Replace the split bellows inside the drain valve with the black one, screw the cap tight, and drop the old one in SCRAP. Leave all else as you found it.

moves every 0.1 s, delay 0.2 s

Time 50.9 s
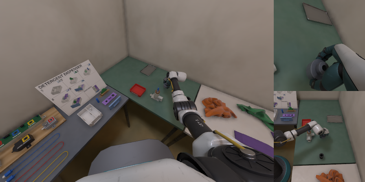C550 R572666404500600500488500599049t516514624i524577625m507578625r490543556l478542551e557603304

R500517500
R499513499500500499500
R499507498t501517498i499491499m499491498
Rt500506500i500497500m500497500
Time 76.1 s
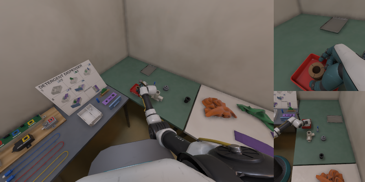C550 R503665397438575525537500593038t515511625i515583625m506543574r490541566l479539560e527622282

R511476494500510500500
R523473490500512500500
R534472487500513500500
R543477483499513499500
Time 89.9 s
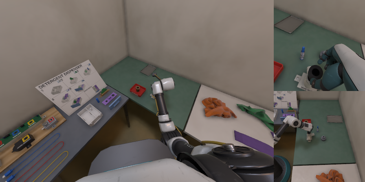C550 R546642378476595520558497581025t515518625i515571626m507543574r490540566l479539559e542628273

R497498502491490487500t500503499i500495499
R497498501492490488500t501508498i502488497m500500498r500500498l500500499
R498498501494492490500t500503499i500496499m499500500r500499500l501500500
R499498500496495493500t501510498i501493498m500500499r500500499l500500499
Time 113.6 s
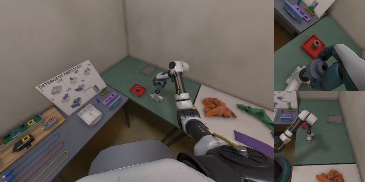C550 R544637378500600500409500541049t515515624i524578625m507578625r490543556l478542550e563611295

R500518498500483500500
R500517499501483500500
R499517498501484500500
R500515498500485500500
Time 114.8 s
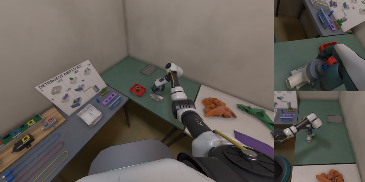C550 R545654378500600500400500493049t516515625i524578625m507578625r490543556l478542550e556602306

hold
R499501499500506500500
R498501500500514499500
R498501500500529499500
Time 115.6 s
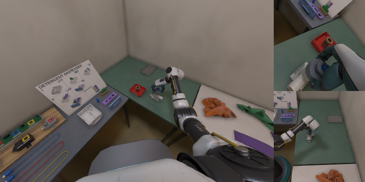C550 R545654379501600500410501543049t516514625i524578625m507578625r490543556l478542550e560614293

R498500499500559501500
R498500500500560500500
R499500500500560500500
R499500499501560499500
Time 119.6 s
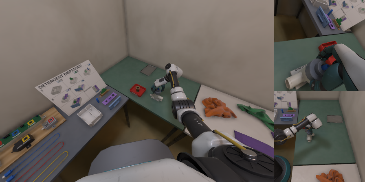C550 R545655378500600500400500494052t515512625i524580626m507579625r490540566l479539560e556603304

R500498498500507500500t501518497i499496499m499495498r500500497l500500497
R499498499500512499500t502521497i499492500m500492498l501500497
R498498499500527499500t502523496i499489499m500489498r500500497l501500497
R498498499500541500500i499488499m500488498r500500497
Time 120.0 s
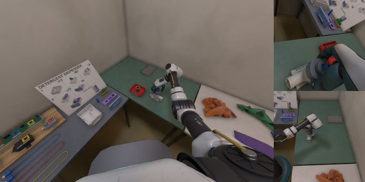C550 R545655378500600500400500501050t514515624i524580625m506579625r490540564l479539557e557605303

R498498498500551500500m500489498l500500498
R498498499501556500500r500500497l500500498
R498499499501558500500t503523496l500500498
R498498499501559500500
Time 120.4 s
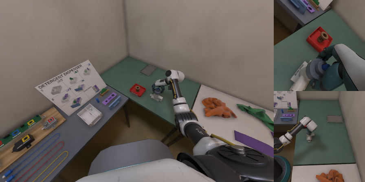C550 R545655378501600499415501552049t513514624i524578626m506578625r490540561l479539555e560614292

R498498500500559500500t504523496r500501497l500501498
R498499500500559499500
R498499500500559499500
R498498500500559499500
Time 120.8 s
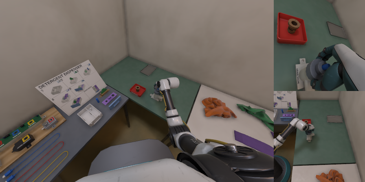C550 R545655378499600499478500598049t513514624i524578626m506578625r490540558l479540552e552625279

R498498500500560499500t506524496r499501499l500501499
R498499500500559499500
R497499500500559499500
R497498500500559499500i499490498r500502499
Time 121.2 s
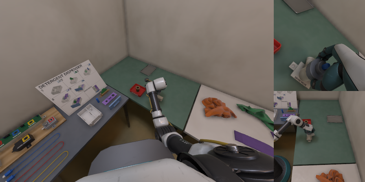C550 R545655378499600500564501577049t514514624i524578626m506578625r490541556l478541551e532624281

R497498501499558499500
R498498501499557499500t505522496
R498498501500544499500t502510499i499495500m500495499r500499500
R499498500500524499500t500499500i500500501m500499500
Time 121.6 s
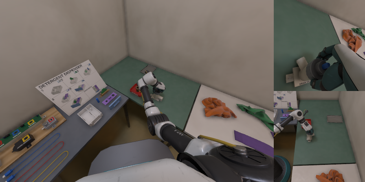C550 R545655378500600500598500519049t514515624i524579625m506578625r490543556l478541551e526616291

R499498500500508500500t501497500i500502500m500502500
Rt501495500i500504500m500504500
Rt501492500i500508500m500508500r500499502l500499502
Rt501494500i500506500m501507500r500499506l501498505
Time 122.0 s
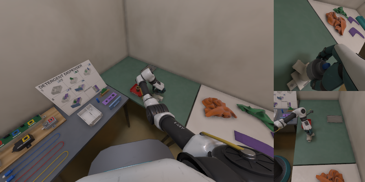C550 R545655378500600500599500488055t514512624i524581626m506582625r490542556l478541551e524607301

Rt501497500i500503500m501503500r500499505l500499504
Rl501499506
Rr500500502
Ri500499500r500500502l501499504
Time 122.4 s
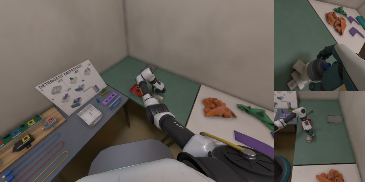C550 R545655378500600500599500488066t514507624i524587626m506587625r490541561l478540555e524607300

R500498498r500500502l500500502
Rr500500502
Rr500500502
Rr500500502
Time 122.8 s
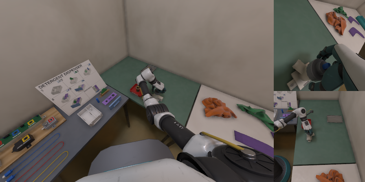C550 R545655378500600500599500488065t515507624i524586626m507587625r490541563l479539559e524607300

hold
R499498499500496500500
R499498499500478500500
R499498499500458500500
R499499498500446500500
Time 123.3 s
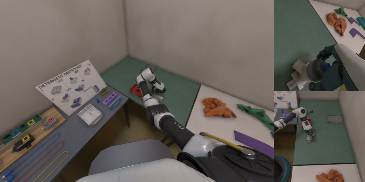C550 R545655378500600500600500499065t515507624i524586626m507587625r490541566l478539560e525610298

R500498498500441500500
R500498498500440500500
R500498499500439500500
R499498500501439500500
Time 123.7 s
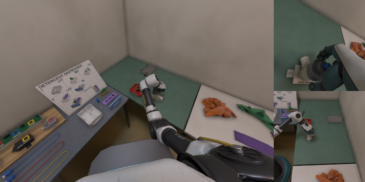C550 R545655378500600499573501569065t515507624i524586626m507587625r490541566l479539560e530623282

R500498500501440500500
R499498499501441500500
R499498499500442500500
R499499499499441500500
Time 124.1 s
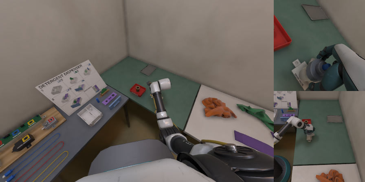C550 R545655378501600500499500600065t515507624i524586626m507587625r490541566l479539560e545626277

R500498500499441501500
R500498499499441501500
R500498499499442501500
R499498499499445501500
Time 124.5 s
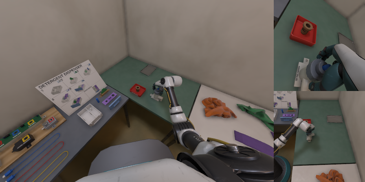C550 R545655378501600500427501568065t515507624i524586626m507587625r490541566l479539560e560620285

R499497499499450501500
R499497499500457501500t500506500i500496500m500494500
R499497498500471501500t500512500i500490500m500488500
R499497498500485500500i500490500m500489500
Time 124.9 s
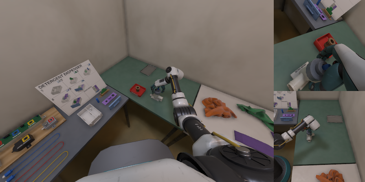C550 R545656378501600500400501506063t515508624i524585626m507586625r490541566l479539560e557606302

R499497498500496500500t500502500i500500499m500500499
R499497498500502500500t501508499i499500499m500499499r500500499l500500499
R500498498500507500500t501517498i499496499m499495498r500500497l501500497
R499498499500512500500t502521496i499492499m499492498
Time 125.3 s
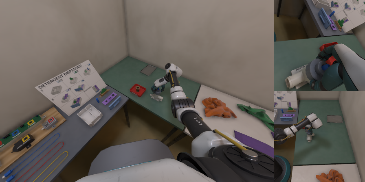C550 R545655378500600500400500493053t515513625i524580625m507580625r490541565l478539559e556603305

R499498499500526500500t502519497m500491498r500500497
R498498499500541499500t502522496i499488499m500488498r500500497l501500497
R498498498500551499500
R498498499501556500500r500500497
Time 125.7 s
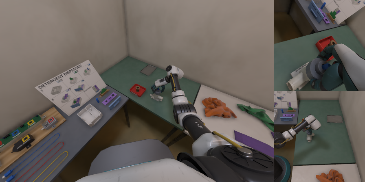C550 R545655378501600500404501527049t515515624i523579625m506579625r490540562l479539556e560611296

R498499499501558500500i499490499r500500497l500500498
R498499499501559500500
R498499499500559500500
R499499500500559499500t504523496r499501498l500501498
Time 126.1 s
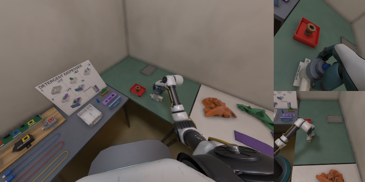C550 R545655378500600500450500587049t513515624i523579625m506578625r491540558l479539553e556623281

R499499500500559499500
R498499500500559499500
R498499500500559499500r500502499l500501499
R498499500499559499500
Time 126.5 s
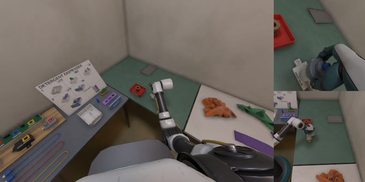C550 R545655378499600500518500598049t514515624i523579625m506578625r490541557l479540552e544627277

R498499500499560499500
R498499500499559499500
R498499500499558499500
R499498500499556499500t503521496l500501500
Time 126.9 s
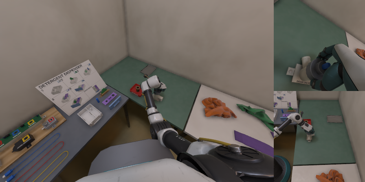C550 R545656378499600501584500554049t514515624i523579625m506578625r490543556l478541551e529622283

R499498500499544499500t502510499i500495500m500495499
R499498500499524500500t501500500i500501500m500500501l500499500
R499498499499508500500t501498500i500502500m500502500l500499500
Rt501496500i500504500m500504500
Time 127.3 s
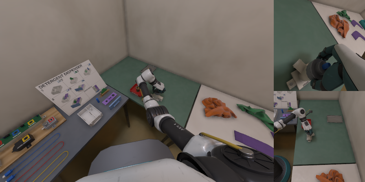C550 R545656378501600501600500491050t513514624i523579626m506579625r490543556l478542551e525609299

Rt502493500i500508500m500507499r500499502l501500501
Ri500505500r500499504l501499503
R499498499500500500500t501497500m500503500r500497505l501498506
R499498499500496500500r500499506
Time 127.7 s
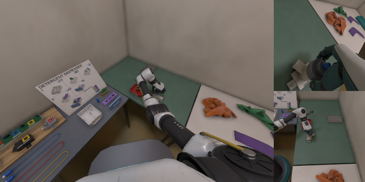C550 R545656378500600500599500488064t514508624i523586626m506586625r490542558l478541552e524607300

R499498499500477500500
R499499498500458500500r500500504l500500502
R500499497500446500500r500500502
R500498498500442500500r500500502l501500502
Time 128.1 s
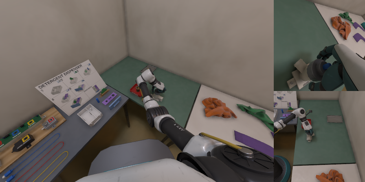C550 R545656378500600500599500516065t515507624i523586626m506586625r490541564l478539557e525613293

R500498499500440500500
R500498499501439500500
R500498499501440500500l500500501
R500498499500440500500
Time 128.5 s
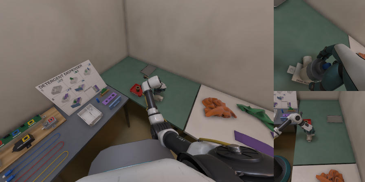C550 R545656378500600499565501576065t515507624i523586626m506586625r490540566l479539559e530623282

R499498500500441500500
R499498500500442500500
R499499499500441501500
R499498499500440501500
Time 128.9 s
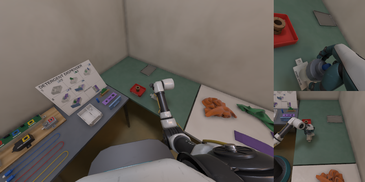C550 R545656378501600500479500598065t515507624i523586626m506586625r490541566l479539560e550626278

R500498499499441501500
R500497499499442501500
R499497499499446501500
R499497500499451501500
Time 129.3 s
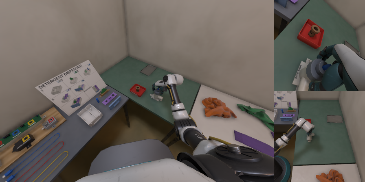C550 R545656378501600500420501560065t515507624i523586626m506586625r490541566l479539560e559620285

R499497499499457500500t500506500i500495500m500494500
R499497498500470501500t500512500i500489500m500488500
R499497497500485501500t500501500i500497500m500496500
R500498498500497500500t501505500i500499500m500499500l500500499
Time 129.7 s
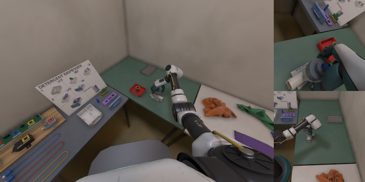C550 R545656378500600500400500496055t515512624i523581626m506581625r490541566l479539560e556603305

R500498498500502499500t501513499i500496500m500498499r500500497l500500498
R499498498500506499500t502524496i499489498m500490497l501500497
R499498499500512500500r500500497
R499498499500526500500t503522496i499488499m500489498r500500497l501501497
